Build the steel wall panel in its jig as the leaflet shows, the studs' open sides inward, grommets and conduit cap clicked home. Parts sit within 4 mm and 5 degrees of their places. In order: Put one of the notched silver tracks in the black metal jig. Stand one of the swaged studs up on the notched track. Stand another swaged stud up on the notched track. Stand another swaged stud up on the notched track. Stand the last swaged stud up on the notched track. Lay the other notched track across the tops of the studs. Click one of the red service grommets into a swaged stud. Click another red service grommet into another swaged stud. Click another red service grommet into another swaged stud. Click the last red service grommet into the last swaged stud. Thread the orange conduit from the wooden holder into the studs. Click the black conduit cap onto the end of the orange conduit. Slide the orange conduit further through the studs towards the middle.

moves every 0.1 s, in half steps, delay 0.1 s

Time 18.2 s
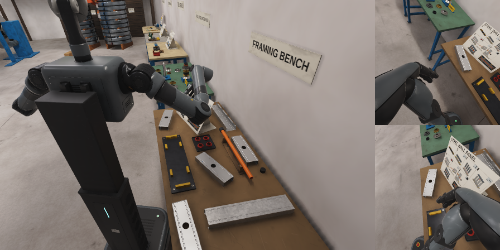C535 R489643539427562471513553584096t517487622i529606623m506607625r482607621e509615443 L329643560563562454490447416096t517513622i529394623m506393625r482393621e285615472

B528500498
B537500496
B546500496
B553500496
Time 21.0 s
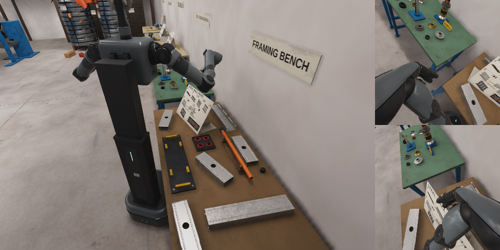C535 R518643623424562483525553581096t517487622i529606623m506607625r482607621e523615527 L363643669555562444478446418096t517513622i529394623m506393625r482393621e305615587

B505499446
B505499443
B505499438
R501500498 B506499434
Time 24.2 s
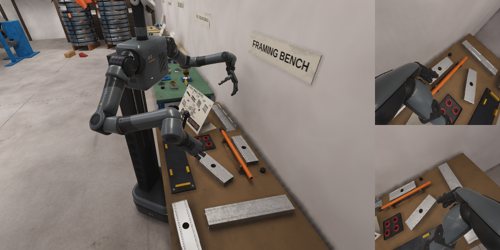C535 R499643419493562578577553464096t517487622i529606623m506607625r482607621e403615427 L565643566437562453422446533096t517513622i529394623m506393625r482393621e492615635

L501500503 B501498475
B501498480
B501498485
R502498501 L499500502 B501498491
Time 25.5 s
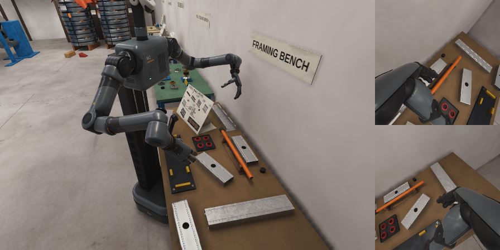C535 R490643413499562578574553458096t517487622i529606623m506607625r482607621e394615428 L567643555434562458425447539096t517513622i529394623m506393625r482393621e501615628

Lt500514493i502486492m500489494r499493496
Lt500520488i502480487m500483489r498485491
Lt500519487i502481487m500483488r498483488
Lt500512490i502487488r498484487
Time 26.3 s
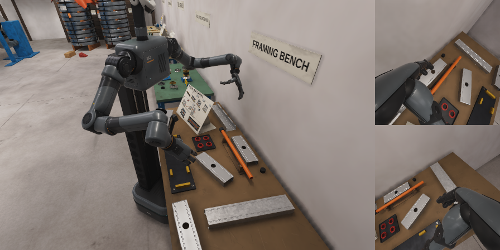C535 R490643413499562578574553458096t517487622i529606623m506607625r482607621e394615428 L567643555434562458425447539096t517537607i532370607m506370608r480370605e501615628

L498504508498502499500e495494509
L494510519496504495500e487484523
L489516533490506492500e479470538
L486522547488508489500e470456550
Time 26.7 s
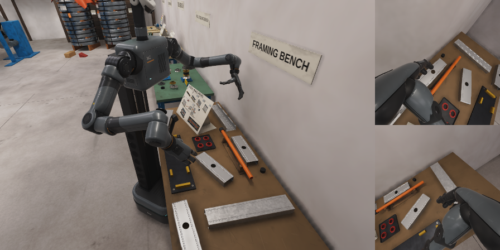C535 R490643413499562578574553458096t517487622i529606623m506607625r482607621e394615428 L566644557434562458425448541096t517537606i532370606m506369607r480369604e499614630

L481526558487508486500e466440557
L480526565486506483500e464424560
L483524568487504479500e467414555
L484524566490502476500e472406546
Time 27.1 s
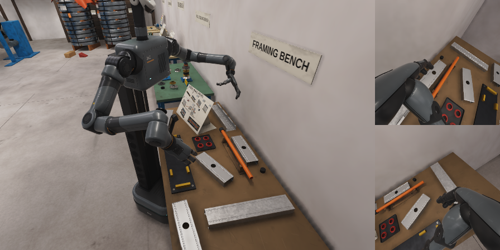C535 R490643413499562578574553458096t517487622i529606623m506607625r482607621e394615428 L563650569438565455423461550096t517537606i532370606m506369607r479369604e493601642

L487526561497498476500e483402534
L491526557502498476500e495402522
L494526552505498478500e500414512
L496524544508496482500e507428504
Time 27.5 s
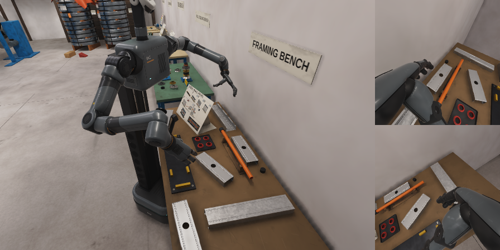C535 R490643413499562578574553458096t517487622i529606623m506607625r482607621e394615428 L560656582451573453417478551096t517537606i532370606m506369607r479369604e489580650

L498522533509496484500e511442497
L498516524507498488500e512460495
L498510515506500494500e509478496
Le504490497
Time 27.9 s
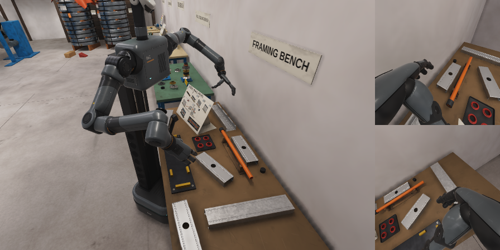C535 R490643413499562578574553458096t517487622i529606623m506607625r482607621e394615429 L560660590462581456414486548096t517537606i532370606m506369607r479369604e490568650

L499500502500500500500
hold
hold
L503520515503494499500t500495504i499507506m500505505r501506505
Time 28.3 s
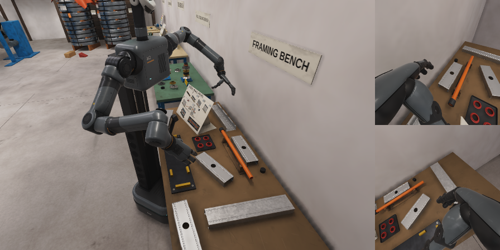C535 R490643413499562578574553458096t517487622i529606623m506607625r482607621e394615428 L560661591463582456413486548096t517537606i532370606m506369607r479369604e490567650

L508542534505488496500t500492508i499513510m500511509r501512510
L511558550509482489500t500489509i498513510m500512510r501513510
L512568557513476484500t500488507i498513509m500512509r501513509
L508574559515472481500t500488506i499505504m500507505r501506504
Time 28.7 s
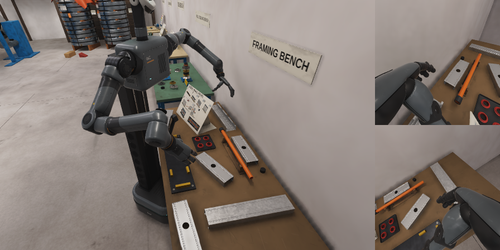C535 R490643413499562578574553458096t517487622i529606623m506607625r482607621e394615428 L562669597469585457409488540096t517529614i531381615m506378615r481379613e489570650

L505574557516472479500t500492504i499505503m500505503r501505503
L499576559517472482500t500500501i500503501m500501500
L498576561516474484500t500494503i499511504m500505501
L496578562516474488500t500505497i500501501m500502502
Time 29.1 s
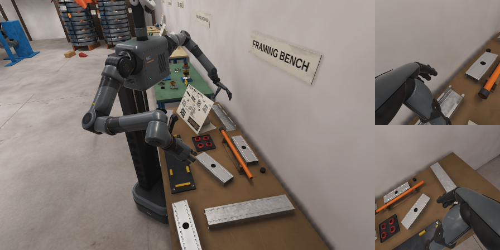C535 R490643413499562578574553458096t517487622i529606623m506607625r482607621e394615428 L564685610489592463402497520096t517519619i530388620m506386620r481387618e490574650

L493582562512474495500t500501499
L498582565508476502500t500501499m500500501
L498586561503476511500
L513582555498474512500
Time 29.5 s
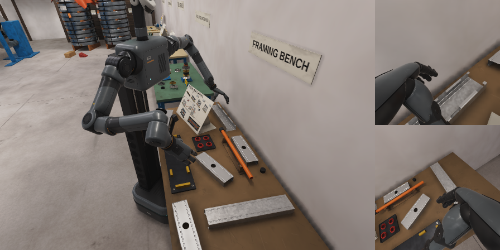C535 R490643413499562578574553458096t517487622i529606623m506607625r482607621e394615428 L564703624499595469400500501096t517520619i530389621m506388622r481388618e494582648

L525582546493472512500t500499500
L526576528493476508500
L520562513497484501500
L510536506
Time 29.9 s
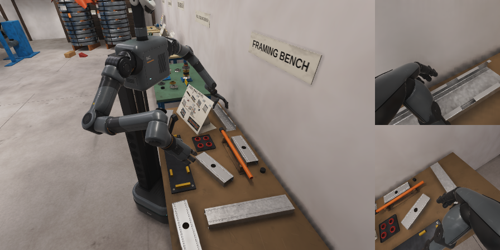C535 R490643413499562578574553458096t517487622i529606623m506607625r482607621e394615428 L568721633497594465402491483096t517518619i530389621m506388622r481388618e494601641

L503512504501496498500
hold
hold
L502518501
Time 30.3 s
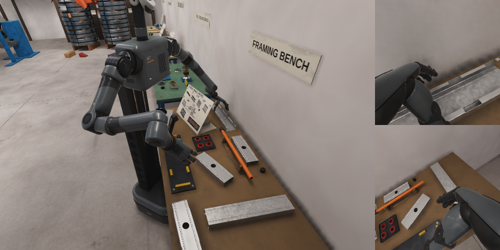C535 R490643413499562578574553458096t517487622i529606623m506607625r482607621e394615428 L569725634499593464403491479096t517518619i530389621m506388622r481388618e493608638

L503538504e496548466
L499546502e499554456
L500538500503500499500e500546459
L497528501e502534467
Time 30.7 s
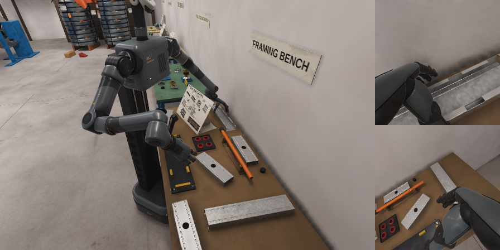C535 R490643413499562578574553458096t517487622i529606623m506607625r482607621e394615428 L570731634500593464403492479096t517518619i530389621m506388622r481388618e493616632

L499516502e504520477
L500508500e504510489
L499504502500500500500e501504498
hold
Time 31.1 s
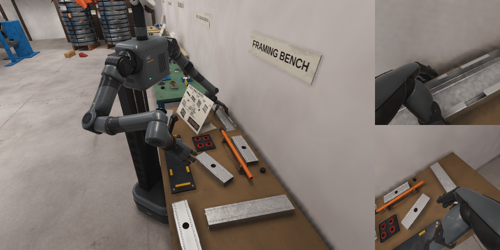C535 R490643413499562578574553458096t517487622i529606623m506607625r482607621e394615428 L569736634500594465403492479096t517518619i530389621m506388622r481388618e493621627

Lt500498501i499505502m500503501r500502501
Lt500496502i499507503m500505502r500504503
Lm500505502r500504503
Lt500497502m500504501r500505502
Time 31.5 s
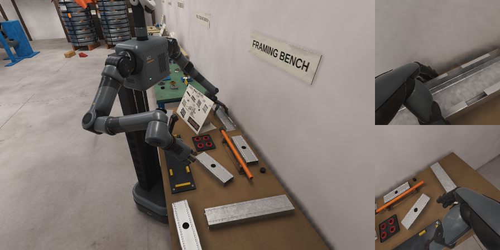C535 R490643413499562578574553458096t517487622i529606623m506607625r482607621e394615428 L569736634500594465403492479096t517516620i529393623m506391623r482390619e493621627

Lt500497502i500502501m500504501r501507501
Lt500497502i499505501m500506501
Lt500496501i499506501m500506500r500505500
Lt500496501i500501500r500504500
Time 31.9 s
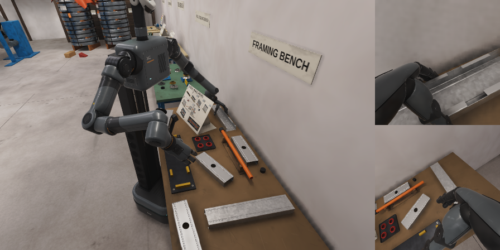C535 R490643413499562578574553458096t517487622i529606623m506607625r482607621e394615428 L570736634500594465403492479096t517513622i529397624m506396625r482397621e493621627

Lt500493502m500504500r500504500
Lt499497501m500505500r500504500
Lt499492502i499507501m500503500r500505500
Lt500475504i499517503m500508500r500503500
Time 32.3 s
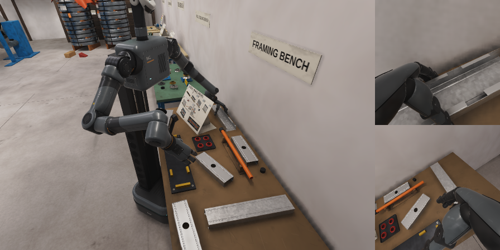C535 R490643413499562578574553458096t517487622i529606623m506607625r482607621e394615428 L569736634500594465403492479093t517509623i529398624m506401624r483401621e493621627

Lt501456502i498525502m500513500r500506501
Lt502452500i498525502m500515500r500507501
Lt501453500i498526502m500516500r500508501
hold
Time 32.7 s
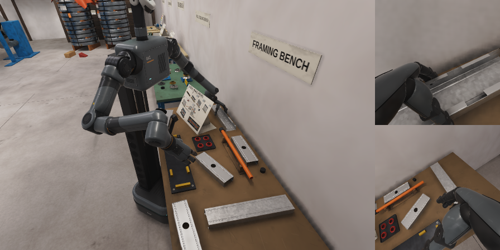C535 R490643413499562578574553458096t517487622i529606623m506607625r482607621e394615428 L569736634500594465403492479086t517504624i528402625m506402625r483402621e493621627

Lt501455499i498526501
Li498526501
hold
L502498501
L502486501
L503468499
L503450499
